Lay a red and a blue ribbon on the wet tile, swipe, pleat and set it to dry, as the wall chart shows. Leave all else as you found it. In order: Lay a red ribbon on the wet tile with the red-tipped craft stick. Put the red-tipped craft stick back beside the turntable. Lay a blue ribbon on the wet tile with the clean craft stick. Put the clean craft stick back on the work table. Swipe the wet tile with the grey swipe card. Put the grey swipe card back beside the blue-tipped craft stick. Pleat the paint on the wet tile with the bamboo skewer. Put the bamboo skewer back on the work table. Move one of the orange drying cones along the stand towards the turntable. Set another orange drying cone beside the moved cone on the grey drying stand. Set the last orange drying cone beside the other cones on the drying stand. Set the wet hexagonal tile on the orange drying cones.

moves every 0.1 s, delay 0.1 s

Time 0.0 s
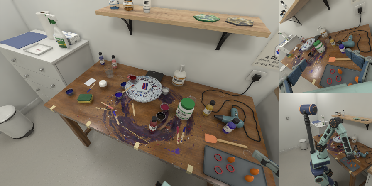C546 R615619291475540588596524516138e588515236 E537546

hold
E490500
E465499
E432499
E401498
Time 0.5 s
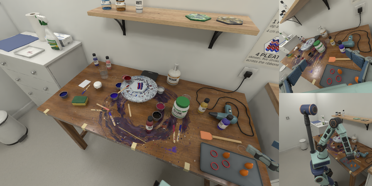C546 R609619300468540586594524524138e587515244 E533546

E384498
E384498
E403498
E437498
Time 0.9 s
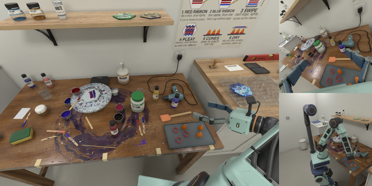C546 R564619343432540562573524564138e571515283 E505545

hold
hold
hold
hold
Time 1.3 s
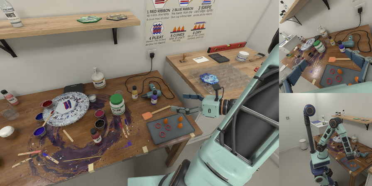C545 R545619352423540550562524575138e561515294 E496545

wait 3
B500502501
B501505502
B502509504
B503513505
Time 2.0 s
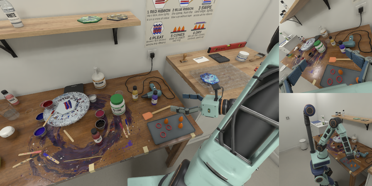C545 R545619352423540550561524575138e561515294 E496545

B504516507
B505520509
B506523510
B506527511
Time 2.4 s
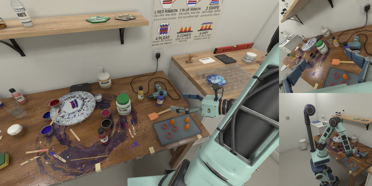C545 R545619352423540550561524575138e562515294 E496545

B507529513
B508532514
B508533515
B508536516
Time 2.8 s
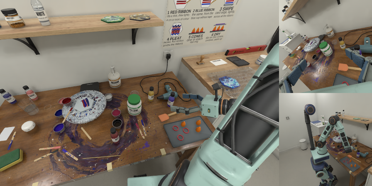C545 R545619352423540550561524575138e563515293 E496545

B508537516
B509538516
B509537516
B508537516
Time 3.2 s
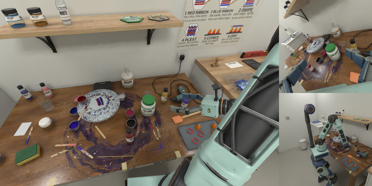C545 R545619352423540550561524575138e563515293 E496545

B508537516
B508537516
B508535516
B508533515
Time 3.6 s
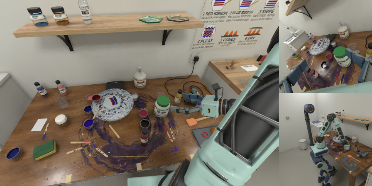C545 R545619352423540550561524575138e563515293 E496545

B508531514
B507529512
B506526511
B505523510
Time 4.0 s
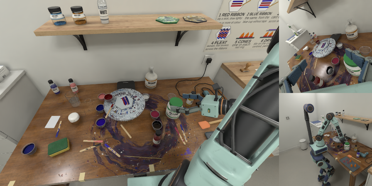C545 R545619352423540550561524575138e563515294 E496545

B505520509
B504516507
B503512505
B502508503
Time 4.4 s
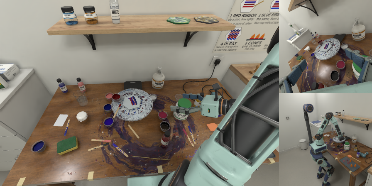C545 R545619352423540550561524575138e562515294 E496545

B501504502
hold
hold
R498501500501497499500
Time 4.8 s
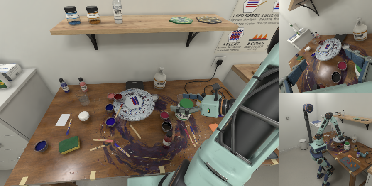C545 R545619352423540550561524575138e561515294 E496545

R496501500503494498500
R493502499505490497500
R491503499508485496500
R487504498509480495500
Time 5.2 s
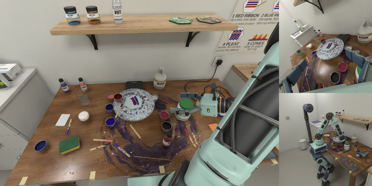C545 R542620352419540543552517583138e562516296 E496545

R485505498509476495460
R483505498508474496460
R482506498506473497460
R482506497503472498460
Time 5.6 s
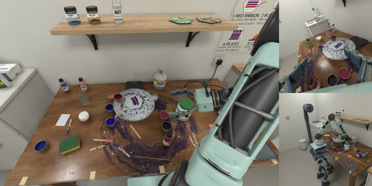C545 R536622351411542516519502598127e563521302 E496545

R482506497501471499460
R482506497501471499460
R482506497501471499460
R482505497500471499460
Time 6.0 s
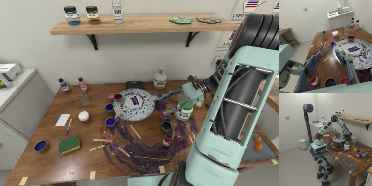C545 R528625349413544477474500597070e560528314 E496545

R482506497500471499460
R482506497501471499472
R482506497501471499500
R483506498501471499500
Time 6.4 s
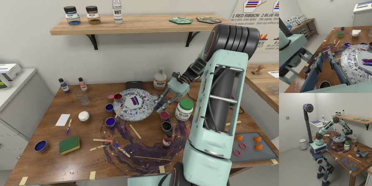C545 R520627348433545442434500575020e553535325 E496545

R483506498501471499500
R483506497501471499500
R483506497501471499500
R483505498501471500500
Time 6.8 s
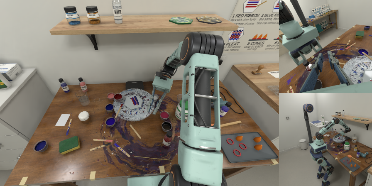C545 R513630347465547419408500539020e541543333 E496545

R483505499501471500500
R483506498501471499500
R483506498501470499500
R484506499501470500500
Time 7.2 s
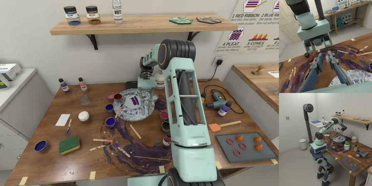C545 R506632346504548413400500495020e526548338 E496545

R483506499501471501500
R483506499501471500500
R483505499501471500500
R483505499501470501500
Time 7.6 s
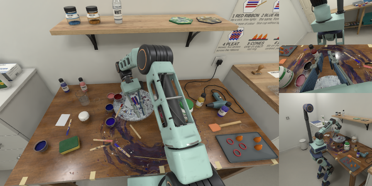C545 R498635346542550424412500452020e510552337 E496545

R484506499501471501500
R483506500501471500500
R482506501501470501500
R482505500501470501500
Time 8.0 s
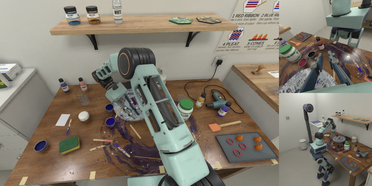C545 R491638346570551450442500419020e496552332 E496545

R482505500501471501500
R482505500501471501500
R482506500500471501500
R482505500500471501500e488490484
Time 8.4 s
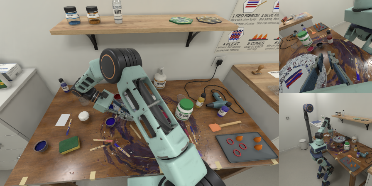C545 R483640346584553486484500401020e485549324 E496545

R482505501500471501500
R482506501500471502500
R481506500500470502500
R481505500499470501500
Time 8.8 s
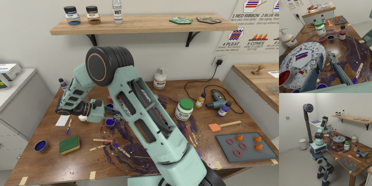C545 R475643346580554524529500404020e480544317 E496545

R481505500499471501500
R481506500499471501500
R481506499500471501500
R481505500499471501500e504488490
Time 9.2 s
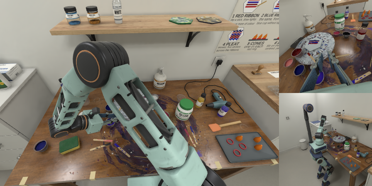C545 R466645346561555556568500427020e478538309 E496545

R481505500499472501500
R484504500499476501500
R486504499499480501500
R491503499499486500500
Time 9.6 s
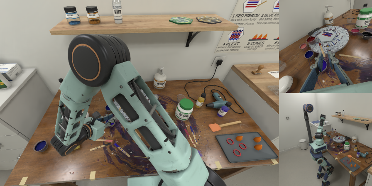C545 R459647346534557575591500459020e479533305 E496545

R495502500499491500500
R497501500
hold
hold
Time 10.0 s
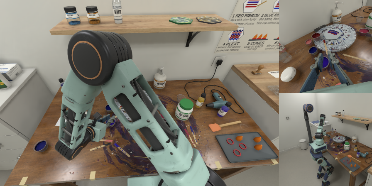C545 R457648346525558578595500469020e480531304 E496545

R501502503
R503505507500499500500
R506510513
R507513517501499500500
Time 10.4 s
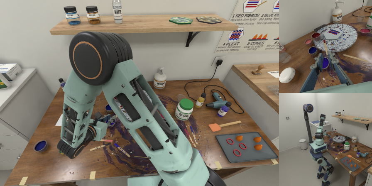C545 R457650348525558578595500470020e481532304 E496545

R506515516
R505514512500499500500
R504512508
R502510505500499501500
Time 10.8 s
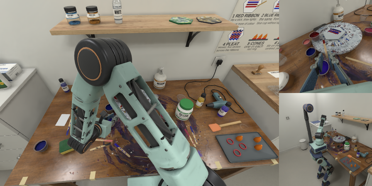C545 R460656354524557579596500471020e480536309 E496545

R501507503
R500504502
hold
hold
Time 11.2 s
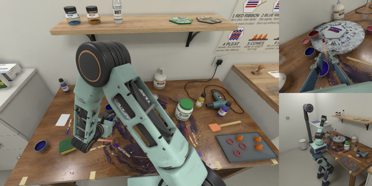C545 R460659355523557579596500472020e479538310 E496545

R500500499500500500489
hold
hold
hold
hold
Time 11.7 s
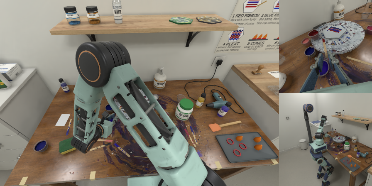C545 R460659355523557579596500472020e479539310 E496545

hold
hold
R500500501500500500497
hold
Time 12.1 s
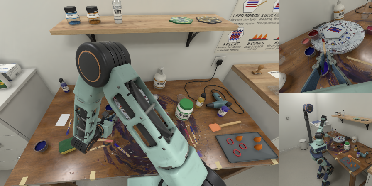C545 R460659355523557579596500472010e479539310 E496545

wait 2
R500499499
R500496499
R500491500
R500487500
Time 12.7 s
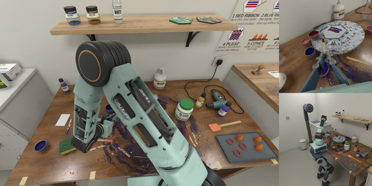C545 R460658355523557579596501472009e479538310 E496545

R500478500500500499500
R500470500e517478490
R501466500e521476489
R501467500
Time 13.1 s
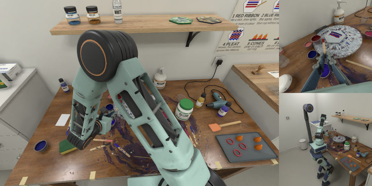C545 R460649355523557579596500472009e484531307 E496545

R499474500
R500482501
R500491501
hold
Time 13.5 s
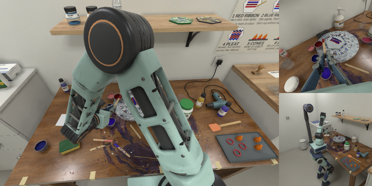C545 R460637355523557579596500472009e491523301 E496545

hold
hold
R499497502498501501500
R498494505494502502500
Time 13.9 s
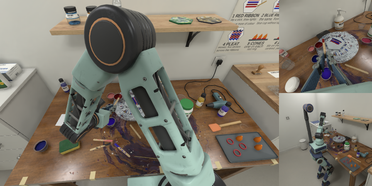C545 R460636355523557579596500472009e491523301 E496545

R497490508490504504500
R496487512486506505500
R493482516482508507500
R491478519479509509500
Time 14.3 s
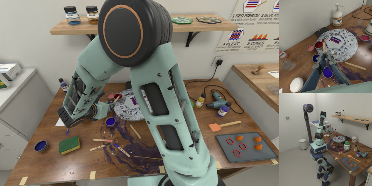C545 R459632359525569568594500466009e499518300 E496545

R490475521477509511500
R489474522477509512500
R490477522478509513500
R491481520479508513500
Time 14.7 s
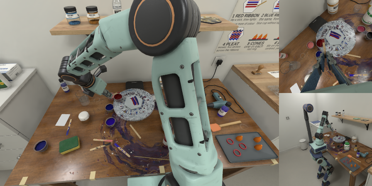C545 R454621367520590538588500453009e509518305 E496545

R492490517482507511500
R493501514486506509500
R495510509490505506500
R498514506494503504500
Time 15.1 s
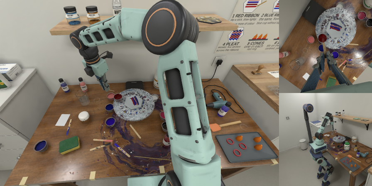C545 R450616375506599510582500443009e514525317 E496545

R499515502
R500513501
R500508500
R500503500500500500500
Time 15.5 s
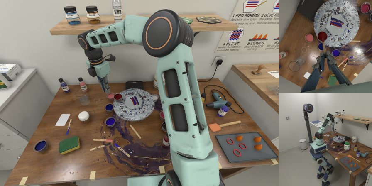C545 R450622377503600504581500441009e514529321 E496545

hold
hold
R502501502
R504503506
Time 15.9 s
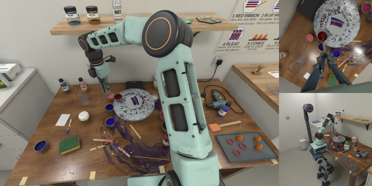C545 R450623377503600504581500441009e514529322 E496545

R507507509
R507510510
R505512507
R502512503
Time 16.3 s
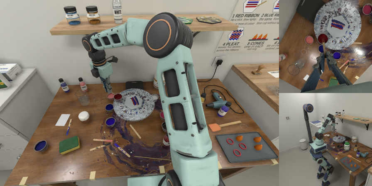C545 R452626380503600504581500441009e515531324 E496545

R501513501
R500514500
R500515500
R500514500
